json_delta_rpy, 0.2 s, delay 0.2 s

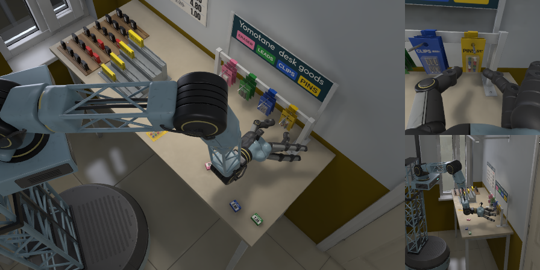R 866 -120 969, 93 33 -16, 33 -94 -1, 46, tips 0 -36 176, 30 122 160, 0 34 178, -30 123 158. Base. Camera 303 -620 2087, 23 45 -86, 92 -39 4

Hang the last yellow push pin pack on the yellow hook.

{"arm": {"grip": 0.31, "index": {"index_x": 0.0, "index_y": 0.8, "index_z": -0.9}}}
